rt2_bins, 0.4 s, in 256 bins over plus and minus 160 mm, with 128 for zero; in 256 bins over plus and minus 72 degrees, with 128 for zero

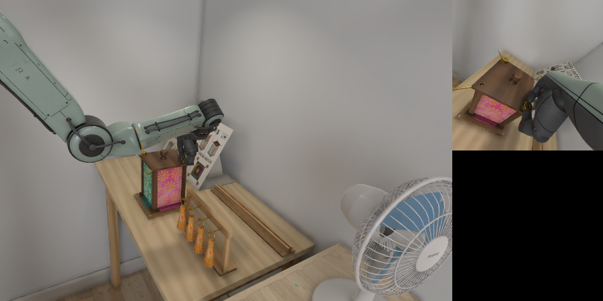R 596 224 192, 0 4 -100, -10 99 4, 8, tips 22 37 128, 24 76 130, 8 52 81, -14 49 72. Base. Camera 340 -715 660, 37 84 -39, 93 -36 10

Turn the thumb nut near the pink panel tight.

0 128 127 128 128 128 74 255 129 131 128 128 125 127 128 129 125 128 129 126 128 128 128
